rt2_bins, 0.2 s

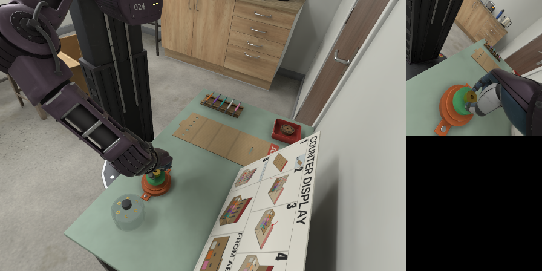R 405 -248 64, 0 0 -100, -27 96 0, 11, tips 11 22 104, 14 55 106, 5 37 59, -8 34 53, -17 33 48. Base. Camera 709 -490 598, -39 60 -70, 78 62 10

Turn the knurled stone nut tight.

0 128 128 128 127 128 44 255 128 129 127 128 128 128 128 128 127 128 128 127 128 129 127 128 128 128
